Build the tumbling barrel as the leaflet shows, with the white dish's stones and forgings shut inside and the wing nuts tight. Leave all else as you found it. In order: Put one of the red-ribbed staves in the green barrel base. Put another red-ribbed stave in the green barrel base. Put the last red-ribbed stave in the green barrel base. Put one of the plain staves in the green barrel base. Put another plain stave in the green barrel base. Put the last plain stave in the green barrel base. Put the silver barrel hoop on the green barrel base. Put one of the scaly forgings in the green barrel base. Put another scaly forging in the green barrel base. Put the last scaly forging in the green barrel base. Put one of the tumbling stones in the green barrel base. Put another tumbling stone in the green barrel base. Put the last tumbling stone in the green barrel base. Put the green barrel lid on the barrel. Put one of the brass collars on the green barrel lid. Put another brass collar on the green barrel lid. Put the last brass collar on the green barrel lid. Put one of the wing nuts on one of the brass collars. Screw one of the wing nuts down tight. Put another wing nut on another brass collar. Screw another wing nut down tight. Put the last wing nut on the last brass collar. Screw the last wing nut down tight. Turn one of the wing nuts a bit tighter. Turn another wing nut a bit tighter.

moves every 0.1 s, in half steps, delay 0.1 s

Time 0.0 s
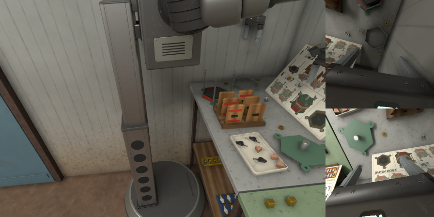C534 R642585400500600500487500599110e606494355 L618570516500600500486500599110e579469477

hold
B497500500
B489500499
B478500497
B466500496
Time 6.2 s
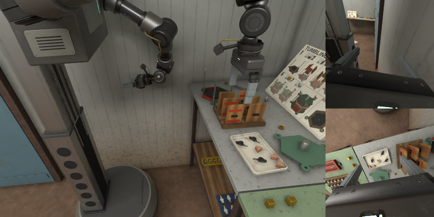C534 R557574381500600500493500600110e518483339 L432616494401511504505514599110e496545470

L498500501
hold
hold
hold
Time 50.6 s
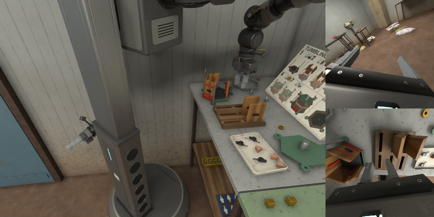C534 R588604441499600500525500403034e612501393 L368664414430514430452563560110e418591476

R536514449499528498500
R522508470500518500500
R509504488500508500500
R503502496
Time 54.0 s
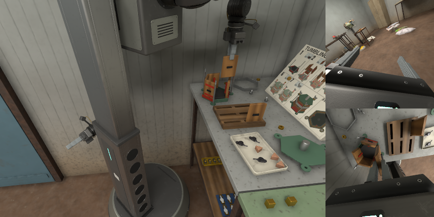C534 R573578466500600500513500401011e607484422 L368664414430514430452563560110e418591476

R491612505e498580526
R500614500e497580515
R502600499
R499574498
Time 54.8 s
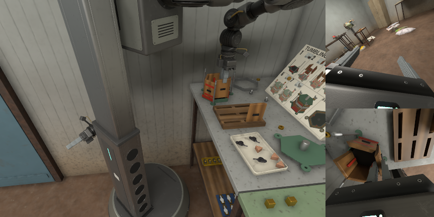C534 R572607466500600500513500401011e606506427 L368664414430514430452563560110e418591476

R500498500500498500500
hold
hold
hold
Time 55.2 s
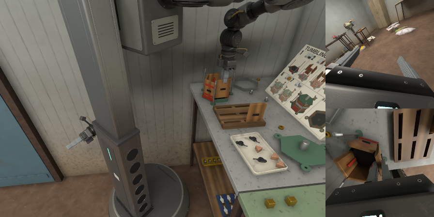C534 R572607466500600500514500401011e606505427 L368664414430514430452563560110e418591476

R498502505
R498504508
R498506508
R498508508
R498516505
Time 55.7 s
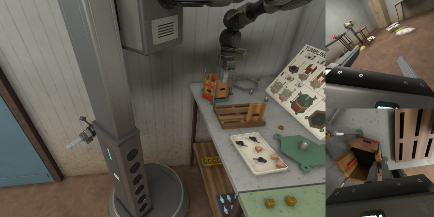C534 R572608468500600500514500401011e605506428 L368664414430514430452563560110e418591476

R500524500
R499524498
R500520500
R500512500
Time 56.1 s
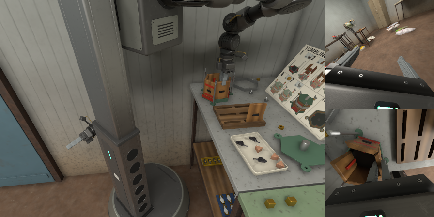C534 R572612468500600500514500401011e605510429 L368664414430514430452563560110e418591476

R500504500
hold
hold
R500502500500500500519
hold
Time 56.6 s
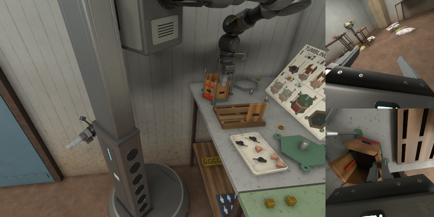C534 R572613468500600500514500401011e605510429 L368664414430514430452563560110e418591476

hold
hold
hold
hold
R500486500
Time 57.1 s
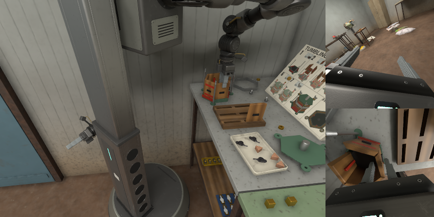C534 R572613468500600500514500401030e605510429 L368664414430514430452563560110e418591476

R501470497
R507456483
R517454464500502500504
R531462435500504500500e526462431
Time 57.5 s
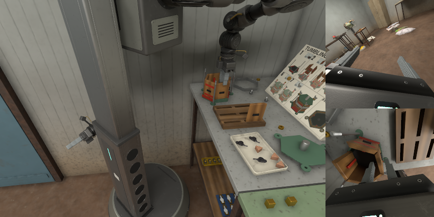C534 R573607466500600500514500401030e607505424 L368664414430514430452563560110e418591476

R543474411500504500500
R551490393500504500500
R554506382500506500500
R559512377500506500500
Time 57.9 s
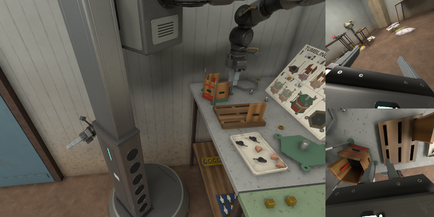C534 R580602450500600500511500401034e611501409 L368664414430514430452563560110e418590476

R555514379500506500500e498498358
R550514391
R542512409500504500500
R529508436e482514416
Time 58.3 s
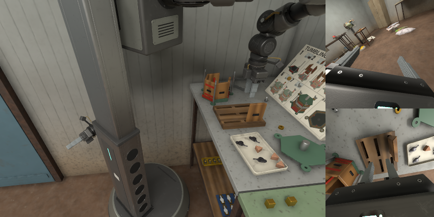C534 R591605426500600500507500400034e611501379 L368664413430514430452563560110e418590476

R520506457
R510504481
hold
hold
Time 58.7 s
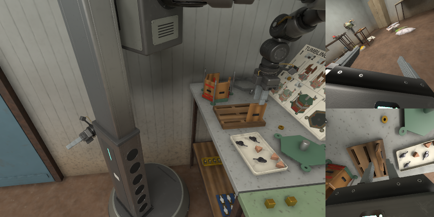C534 R596606416500600501506501400034e608503367 L368664413430514430452563560110e418591476

hold
hold
R500508500
R498518501
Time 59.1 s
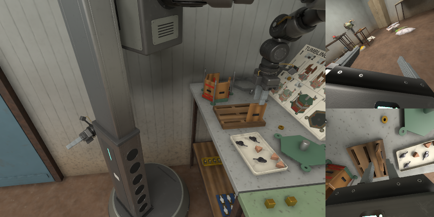C534 R596607416500600500506500400034e609503367 L368664414430514430452563560110e418591476

R499522503
R501522502
R500520500
R500518500500502500466
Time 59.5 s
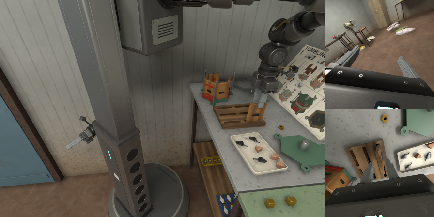C534 R596611416500600500506500400034e609506368 L368664414430514430452563560110e418591476

R500510500
hold
hold
hold
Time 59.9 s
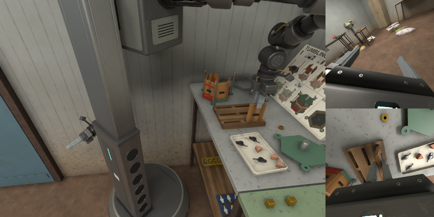C534 R596613416500600500506500400011e609507369 L368664414430514430452563560110e418591476

hold
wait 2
R500486500
R498470501
R497444504500496500500
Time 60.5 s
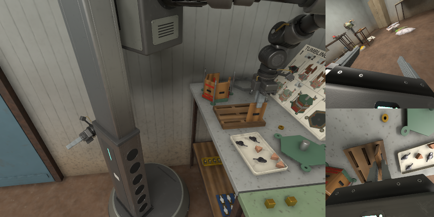C534 R596610417500600500506500400011e609505368 L368664414430514430452563560110e418591476

R496422509500492500500
R486408524498480501500
R477406542498464501500e511448537
R467414566498444501500
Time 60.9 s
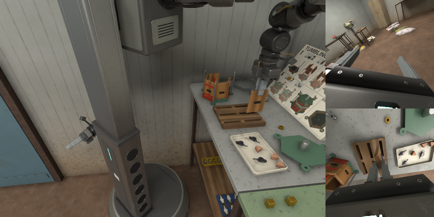C534 R593593421500600500520500402011e609497369 L368664413430514430452563561110e418590476

R463420586500430500500
R459426597500420500500
R461430601500416500500e501430620
R467432602500414500500e491422621
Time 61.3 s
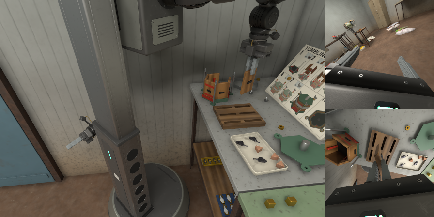C534 R586578439500600500567500426011e612486390 L368664414430514430452563560110e418590476

R474436603500416500500e484432609
R477442608500412500500e478450605
R484450613500410500500e475460600
R491460618500406500500e471470598
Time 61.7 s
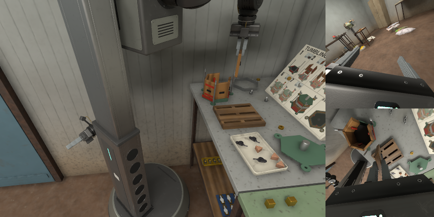C534 R581566461500600500598500479011e608474412 L368664414430514430452563560110e418591476

R498470617501408502500e467474591
R503482614501410502500e463480591
R507494605502416499500
R507524585502434499500
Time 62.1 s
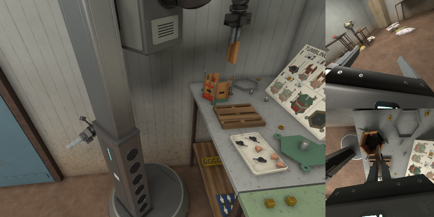C534 R582562485499600499591501541011e600470431 L368664414430514430452563560110e418590476

R507554560502452499500
R506588533502472499500
R505612513
R502626499
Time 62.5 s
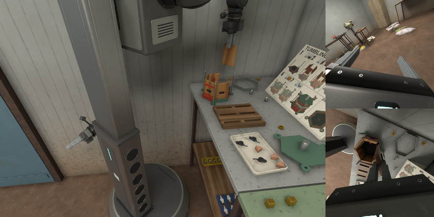C534 R583577494500600500579500561011e598480441 L368664414430514430452563560110e418590476

R502626495500500500500
R500616496
R500600496
R498574496
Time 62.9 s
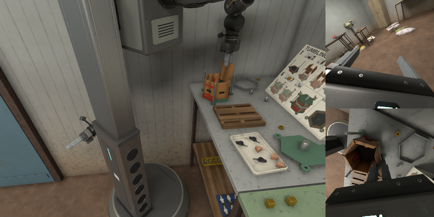C534 R583601494500600499579501562011e597497445 L368664414430514430452563560110e418590476

R501546497
R502520499
hold
hold
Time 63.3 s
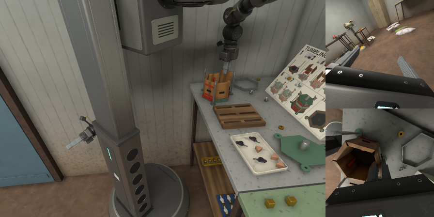C534 R583607493500600500579500561011e597502446 L368664414430514430452563560110e418590476

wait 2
R495502496
R492504493
R492506493
R495508496
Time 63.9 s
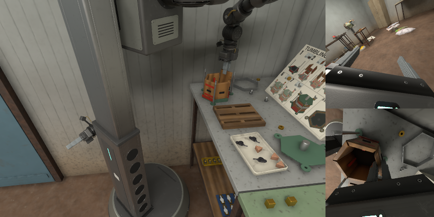C534 R582607492500600500579500561011e597502445 L368664414430514430452563560110e418590476

R496516497
R499522498
R499524498
R500520500
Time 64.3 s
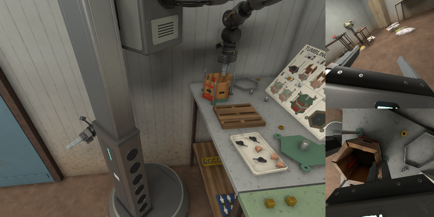C534 R581611492500600500579500561011e596505446 L368664414430514430452563560110e418590476

R500512500
hold
hold
R499502498500500500519
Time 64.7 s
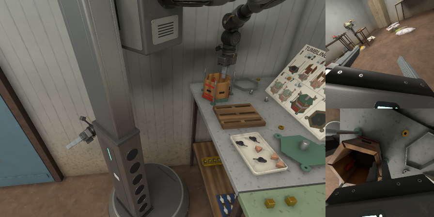C534 R581613492500600500579500561011e596506446 L368664414430514430452563560110e418590476

hold
hold
hold
hold
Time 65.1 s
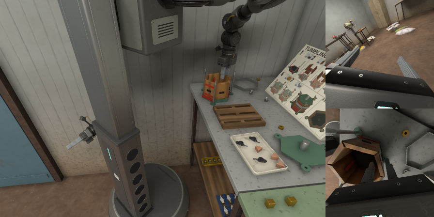C534 R581613492500600500579500561030e596506446 L368664414430514430452563560110e418590476

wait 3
R500486500
R503472501
R512458505
R524450507500502500500
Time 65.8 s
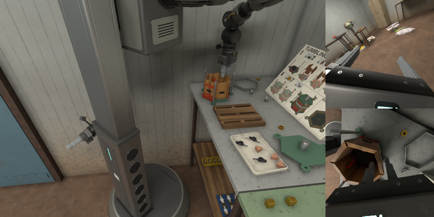C534 R582609492500600500579500561030e597503445 L368664414430514430452563560110e418590476

R544454515500504500500
R561472519500504500500
R570508524500504500500
R570540524500504500500
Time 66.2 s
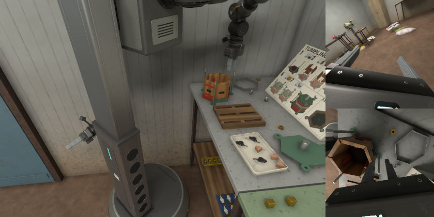C534 R593603496500600500581500559030e597500445 L368664414430514430452563560110e418590476

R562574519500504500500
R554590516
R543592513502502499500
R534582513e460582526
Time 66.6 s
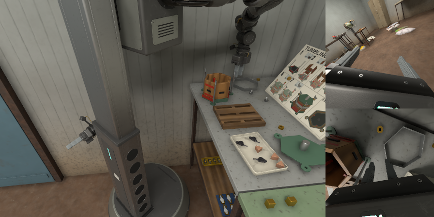C534 R604617499499600500582501558030e593509449 L368664414430514430452563560110e418590476

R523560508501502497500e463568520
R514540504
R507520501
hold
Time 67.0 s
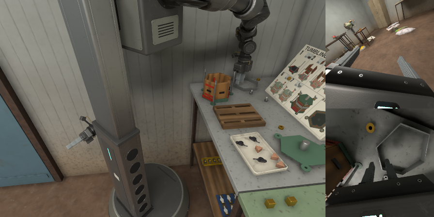C534 R608628500500600500582500557030e585524454 L368664414430514430452563560110e418590476

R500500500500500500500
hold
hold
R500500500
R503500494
